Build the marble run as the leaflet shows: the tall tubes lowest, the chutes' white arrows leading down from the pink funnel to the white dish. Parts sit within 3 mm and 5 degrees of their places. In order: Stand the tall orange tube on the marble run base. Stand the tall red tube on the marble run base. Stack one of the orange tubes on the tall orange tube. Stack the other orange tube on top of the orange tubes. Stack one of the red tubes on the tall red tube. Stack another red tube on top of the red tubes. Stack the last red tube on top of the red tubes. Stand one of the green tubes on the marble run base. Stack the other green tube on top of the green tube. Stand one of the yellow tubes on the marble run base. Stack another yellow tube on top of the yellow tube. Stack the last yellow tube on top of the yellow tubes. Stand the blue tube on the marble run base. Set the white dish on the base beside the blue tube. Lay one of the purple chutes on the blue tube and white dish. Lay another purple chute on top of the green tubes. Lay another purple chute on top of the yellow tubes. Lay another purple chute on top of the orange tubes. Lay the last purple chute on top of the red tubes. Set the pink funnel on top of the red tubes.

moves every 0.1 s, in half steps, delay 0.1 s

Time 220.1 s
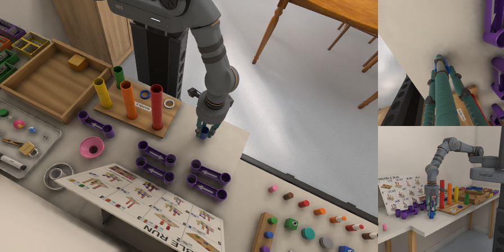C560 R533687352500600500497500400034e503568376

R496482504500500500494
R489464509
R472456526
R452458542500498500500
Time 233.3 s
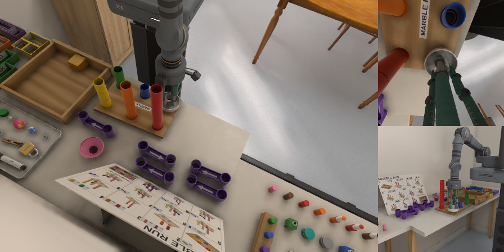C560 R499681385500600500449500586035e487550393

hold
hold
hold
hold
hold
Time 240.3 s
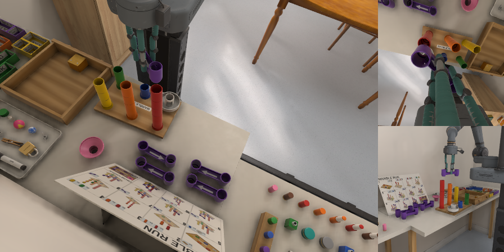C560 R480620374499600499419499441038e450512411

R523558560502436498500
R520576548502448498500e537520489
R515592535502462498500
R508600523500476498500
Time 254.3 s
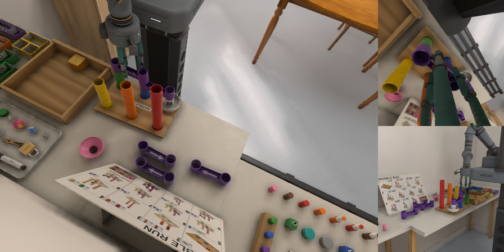C560 R462660402500600500539500592056e456529413

R500418496
R503404492
R510402479
R515408461
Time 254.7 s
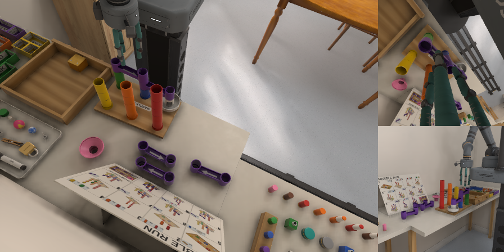C560 R462641401500600500539500592056e448517424

R526428438
R533448417500502502500
R539464403
R541476399500502500500
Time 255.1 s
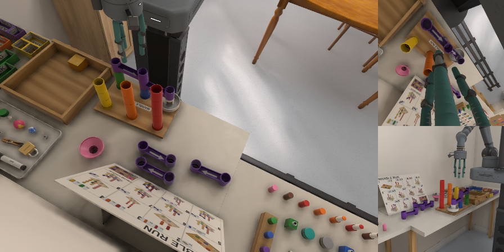C560 R468626386500600500539500592056e444513425

R543486397500502500500
R543494397498502500500
R543500395498504500500
R541504397
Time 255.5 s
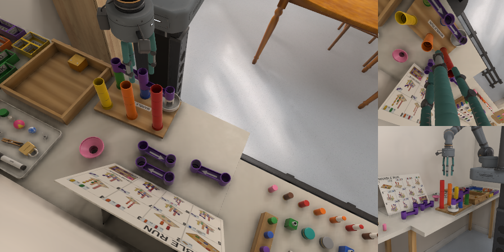C560 R478624361500600501541499591056e452519404

R541512399498502500500
R541524401
R538542407496502500500
R533560419
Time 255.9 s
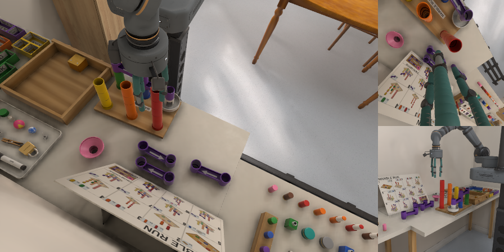C560 R486627342500600502542499591056e459526390

R523580440
R515596461
R508604479
R505608488
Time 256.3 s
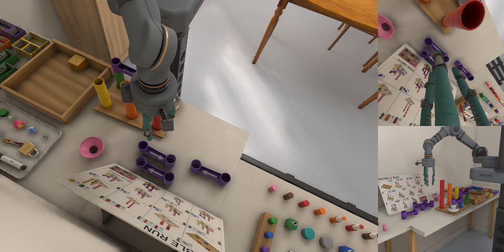C560 R490646331500600501543499590056e466539375

R503610494
R502606498
R500590500
R500570500
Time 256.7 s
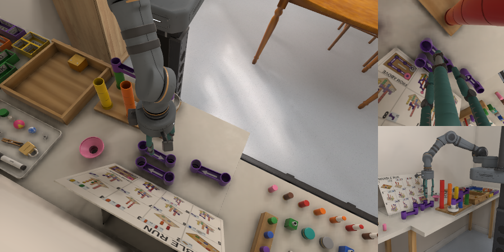C560 R491669330500600501543499590056e470553368

R500540502
R500514502
hold
R500500500500502500500
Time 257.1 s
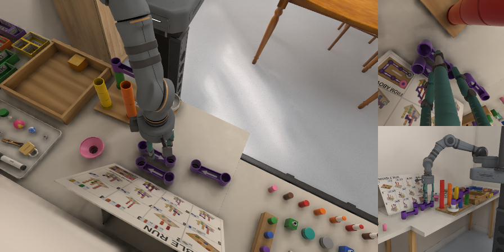C560 R491676330500600500543500590056e471560366

R500500500
hold
R500504500
R500526502
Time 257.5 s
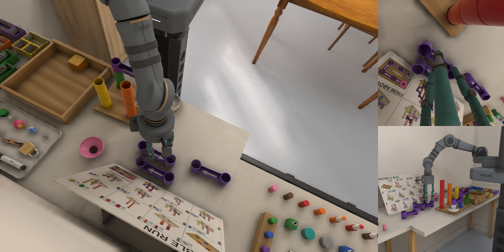C560 R491676330500600500544500590056e471560366

R500548502
R500550500
R500538498500500500478e500534496
R500522500
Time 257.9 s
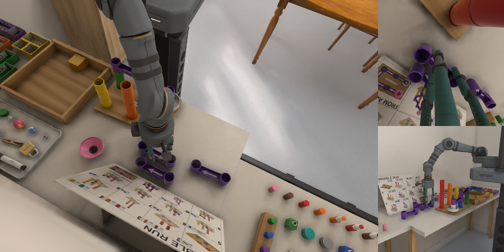C560 R491685330500600500544500590056e473566364

hold
hold
R500500500
hold
